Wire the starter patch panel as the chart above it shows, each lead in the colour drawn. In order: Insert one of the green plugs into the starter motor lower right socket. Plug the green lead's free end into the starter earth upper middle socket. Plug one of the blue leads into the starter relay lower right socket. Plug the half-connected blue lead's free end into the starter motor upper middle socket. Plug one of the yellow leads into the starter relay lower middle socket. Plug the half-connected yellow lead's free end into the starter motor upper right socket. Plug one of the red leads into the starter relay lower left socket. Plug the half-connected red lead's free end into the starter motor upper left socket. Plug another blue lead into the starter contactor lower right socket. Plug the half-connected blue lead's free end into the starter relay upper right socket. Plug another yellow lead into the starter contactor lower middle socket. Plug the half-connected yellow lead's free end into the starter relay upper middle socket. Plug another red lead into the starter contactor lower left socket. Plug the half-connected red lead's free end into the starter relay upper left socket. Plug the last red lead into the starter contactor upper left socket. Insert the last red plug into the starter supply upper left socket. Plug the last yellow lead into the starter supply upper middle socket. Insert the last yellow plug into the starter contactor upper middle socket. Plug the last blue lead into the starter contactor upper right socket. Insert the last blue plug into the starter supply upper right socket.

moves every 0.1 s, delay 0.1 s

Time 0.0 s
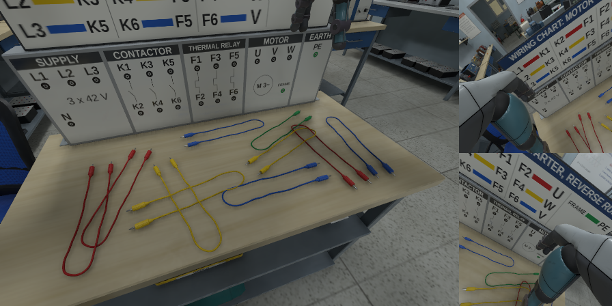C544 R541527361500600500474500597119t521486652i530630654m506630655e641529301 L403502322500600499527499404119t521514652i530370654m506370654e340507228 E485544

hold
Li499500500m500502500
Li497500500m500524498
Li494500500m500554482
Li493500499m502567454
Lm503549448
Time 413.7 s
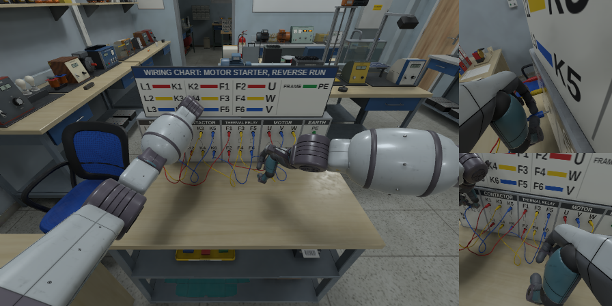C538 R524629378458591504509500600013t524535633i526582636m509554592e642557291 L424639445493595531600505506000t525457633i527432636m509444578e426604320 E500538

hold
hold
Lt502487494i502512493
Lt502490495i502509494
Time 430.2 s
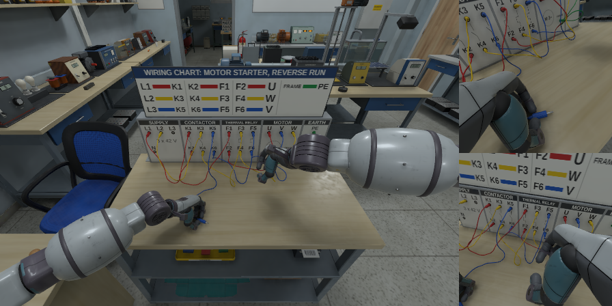C538 R524629378458591504509500600013t524535633i526582636m509554592e642557291 L465685363529595491471500404003t525461633i527428635m509446593e360621262 E500538

Lt500496500i501505500
Lt499500500i500501500
Lt500495498i501505497m500500498
Lt501488495i502511493m500500496
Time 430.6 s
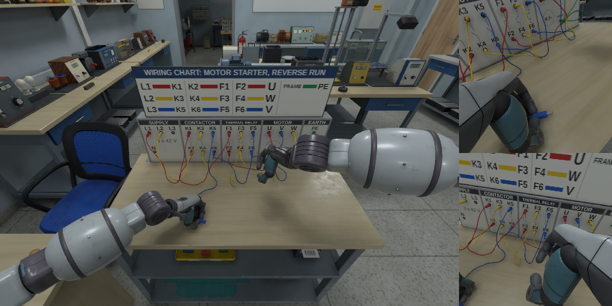C538 R524629378458591504509500600013t524535633i526582636m509554592e642557291 L465685363529595491471500404001t525459633i527430636m509446592e360621262 E500538

Lt501484492i503515490
Lt502485493i503514492m500500496
Lt502483493i503515492m500500496
Lm500500496
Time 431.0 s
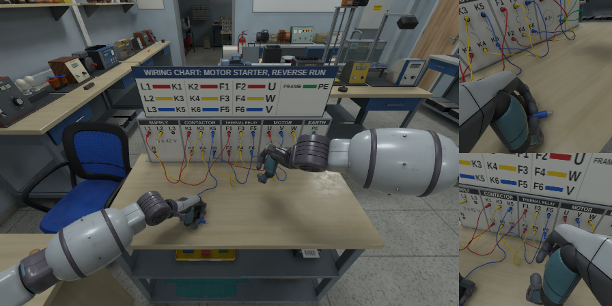C538 R524629378458591504509500600013t524535633i526582636m509554592e642557291 L465686363529595491471500404000t525458632i527432634m509446587e360622262 E500538

Lm500500496
L500501500m500500496
L500494500
L499486501t502484492m500500496
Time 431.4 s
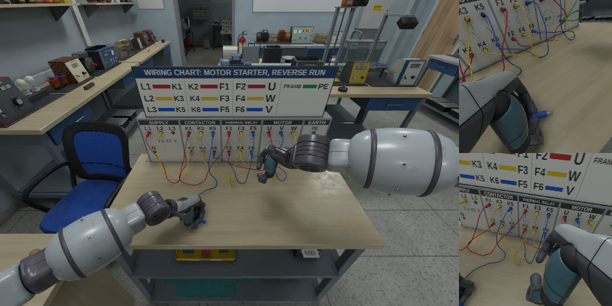C538 R524629378458591504509500600013t524535633i526582636m509554592e642557291 L465685363529595491471500404000t524458633i527432635m509446583e360621262 E500538

L497474503499497501500t502485493i503514492
L496466503497494501500t502489495i502510495m500499497
L494462504495490502500t501492496i501507496m500499498
L493463505493487502500t501493497m500498498
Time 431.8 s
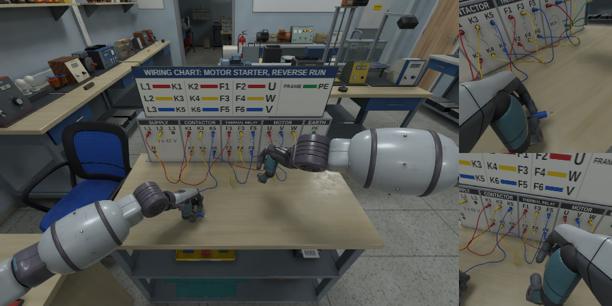C538 R524629378458591504509500600013t524535633i526582636m509554592e642557291 L463672365529595490479496402000t524458633i527432635m509445579e358618264 E500538

L491464508492483502500t501492496m500499499e502492515
L489468509490480502500t502491496i502509495e504492518
L486470512489478502500t502489495i502511494m500500501
L483473514488478501500t502487494i503512493
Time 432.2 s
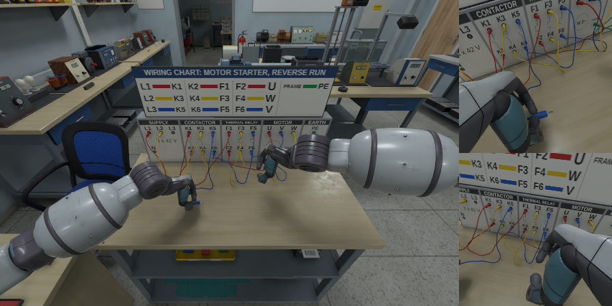C538 R524629378458591504509500600013t524535633i526582636m509554592e642557291 L458658368530594486507483402000t525458633i527432635m509444578e360615271 E500538

L481475516488478500500t502486493i503514492
L480477517488477499500t502484492i503515490
L479479518488477498500
L478481519489478497500
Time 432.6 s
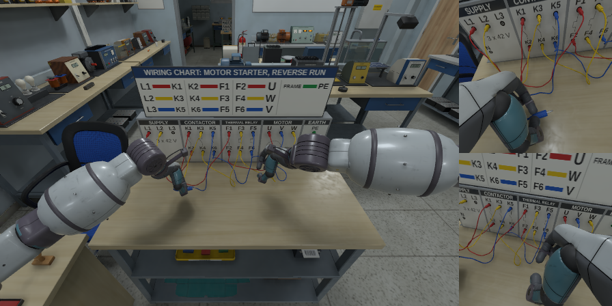C538 R524629378458591504509500600013t524535633i526582636m509554592e642557291 L451649374536591481534468411000t525457633i527432635m509444579e362613276 E500538

L478482520489478496500
L478483521489478496500t502486493i503514491
L479485523490478495500t502485493e508492516
L480486524491478494500t502484492i503515490
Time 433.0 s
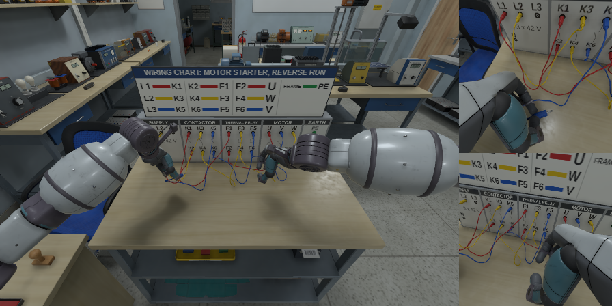C538 R524629378458591504509500600013t524535633i526582636m509554592e642557291 L442640383550584481559451436000t525457633i528432636m509444579e367611284 E500538

L481488526492478493500
L483491527492478492500
L484494529493478491500
L485495530494478491500
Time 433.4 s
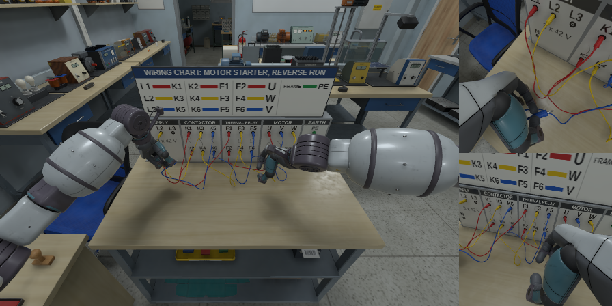C538 R524629378458591504509500600013t524535633i526582636m509554592e642557291 L435636395565576491568437463000t525457633i529432636m509444579e372610290 E500538

L488499530495479491500
L489500531496479490500
L490500532497478490500
L491500532498478490500
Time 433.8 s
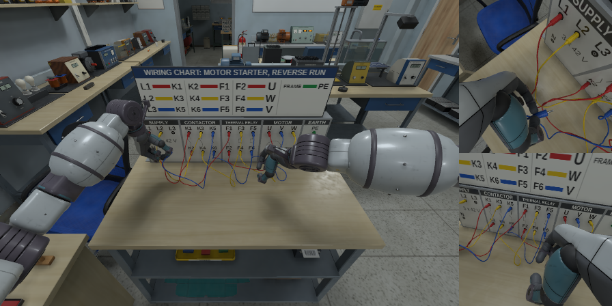C538 R524629378458591504509500600013t524535633i526582636m509554592e642557291 L430635409576565508565425490000t525457633i529432636m509444579e378610295 E500538

L492502533499480490500
L493502535500482491500e514498512
L494502537501485493500e515493516
L496502538501489495500
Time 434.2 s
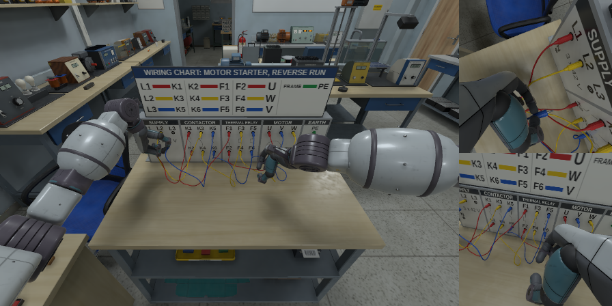C538 R524629378458591504509500600013t524535633i526582636m509554592e642557291 L428635423579556525556417506000t525457633i529432636m509444579e383610299 E500538

L498502536501493497500
L499502533t501483492i501517490
L499501525501498501500
L500501517
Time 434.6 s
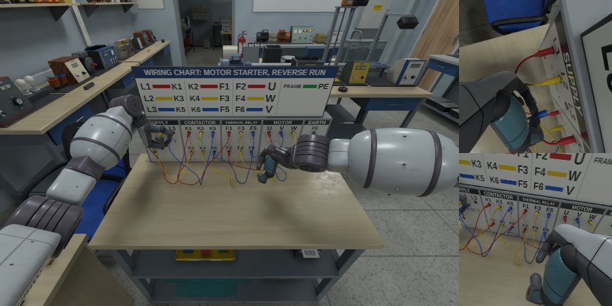C538 R524629378458591504509500600013t524535633i526582636m509554592e641557291 L427636438579552532552415510000t525457633i529432636m509444579e393603310 E500538

L500501509
hold
Lt502482491i502518489
hold
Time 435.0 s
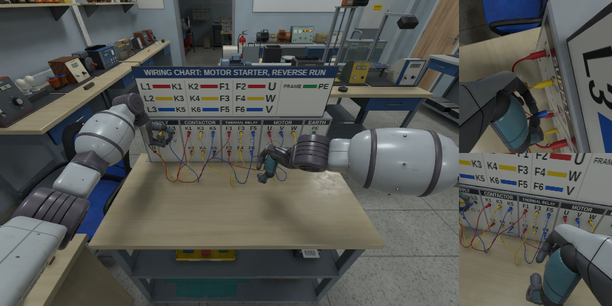C538 R524629378458591504509500600013t524535633i526582636m509554592e642557291 L427636441579552533552415510000t525457633i529432636m509444579e395602312 E500538

hold
hold
hold
Lt502480490i504520488
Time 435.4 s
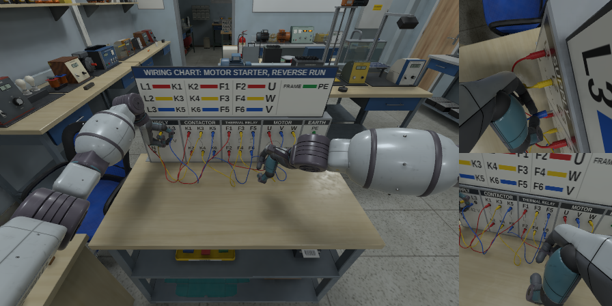C538 R524629378458591504509500600013t524535633i526582636m509554592e642557291 L427636441578552533552415510000t524457633i527432636m509444579e395602312 E500538

L500500502t503479489i505521487
L500501504500501500500i505521486
L500501505t503478488i505522486
L500501505501501500500
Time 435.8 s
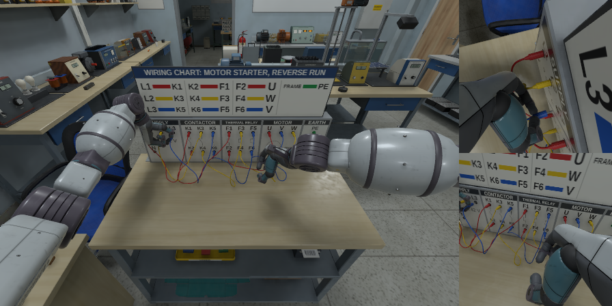C538 R524629378458591504509500600013t524535633i526582636m509554592e642557291 L427637442579552533552415510000t524456634i527432637m509444579e396601313 E500538

L500500505501501500500
L499500506
L500499506500502501500
L500499506
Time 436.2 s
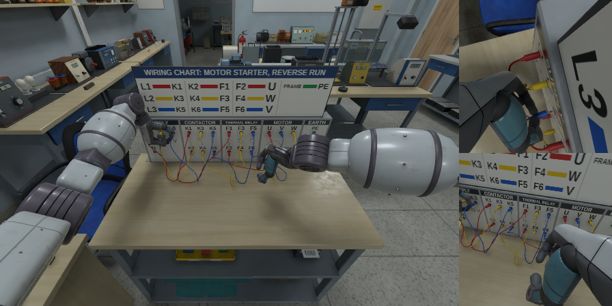C538 R524629378458591504509500600013t524535633i526582636m509554592e642557291 L426637444579552532552415509000t524456634i527432637m509444579e397599314 E500538

L500499506
L500499506
L501500499500500500500
hold
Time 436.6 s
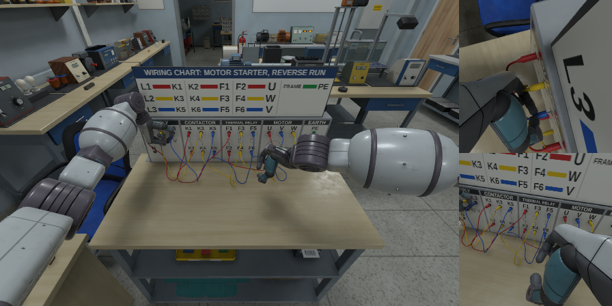C538 R524629378458591504509500600013t524535633i526582636m509554592e642557291 L426637445579552533552415509000t524456634i527432637m509444579e398599315 E500538

hold
hold
hold
hold
L500499501500501501500t503477487i505523484
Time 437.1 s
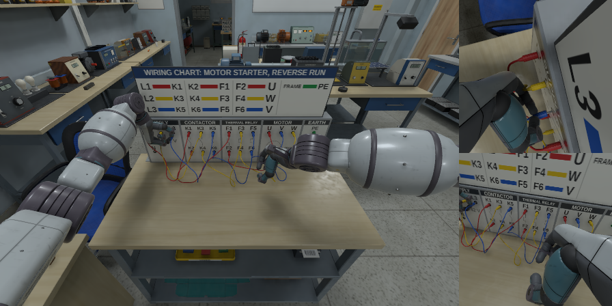C538 R524629378458591504509500600013t524535633i526582636m509554592e642557291 L426637444579551533552415509000t524456634i527432637m509444579e397599314 E500538

L498498502t503476486
L497497504t504476486
L498497505i505524483
L499498505502498501500
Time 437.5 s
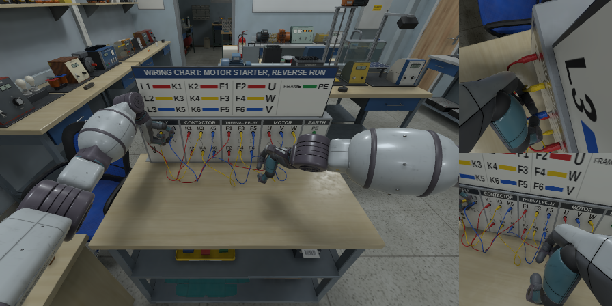C538 R524629378458591504509500600013t524535633i526582636m509554592e642557291 L426636445579552532552415509000t524456634i527432637m509444579e398598315 E500538

L500499505506492502500
L500499505508488502500
L500498505507490502500
L499498506504494501500
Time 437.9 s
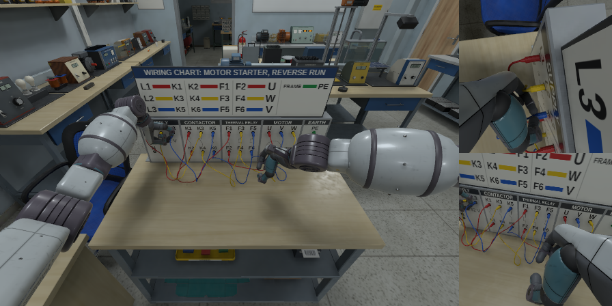C538 R524629378458591504509500600013t524535633i526582636m509554592e642557291 L426637447573550547552415508000t523456634i527432637m509444579e396605310 E500538

L499498507
L499498508
L499497508501500501500
L498497508
